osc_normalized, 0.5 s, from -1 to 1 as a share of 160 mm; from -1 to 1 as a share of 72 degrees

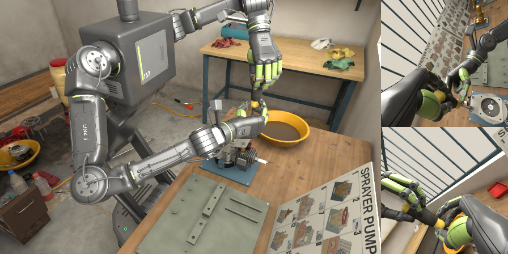R 462 4 1079, -18 98 0, 98 18 -3, 13, tips 20 30 123, 32 61 126, 5 54 122, -10 43 55, -22 42 51. L 453 10 1150, 0 0 -100, -62 79 0, 18, tips 14 -31 124, 21 -61 124, 3 -67 126, -13 -60 122, -28 -62 109. Base. Camera 604 -639 1476, -40 70 -60, 87 48 -2

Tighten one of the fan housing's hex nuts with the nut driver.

[-0.005, -0.001, 0.001, 0.000, 0.000, 0.000, 1.00, 0.002, -0.010, 0.007, -0.008, -0.016, -0.010, 0.000, 0.000, 0.000, 0.000, 0.000, 0.000, 0.000, 0.000, 0.000, 0.000, 0.000, 0.005, -0.002, 0.003, 0.000, 0.94, -0.003, 0.011, 0.011, 0.002, -0.013, 0.005, -0.004, -0.003, -0.004, 0.000, 0.000, 0.000, 0.000, 0.000, 0.000, 0.000, 0.000, 0.000]
